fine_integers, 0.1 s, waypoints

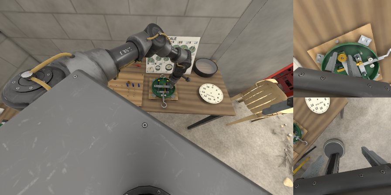R 422 -301 408, 0 0 -100, 0 -100 0, 110. L 595 116 48, 0 0 -100, -100 9 0, 29. Base. Head 34 63. Camera 102 35 724, 37 26 -89, 56 -83 0
42166,-30104,40778,-31415,12,-3,11000,59455,11609,4757,21210,-23165,-44,2927,0,0,0,5992,11008

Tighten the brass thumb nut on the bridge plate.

42172,-30068,40786,-31419,11,2,11000,59444,11626,4713,21193,-23186,-45,2874,1,5,2,5979,11001
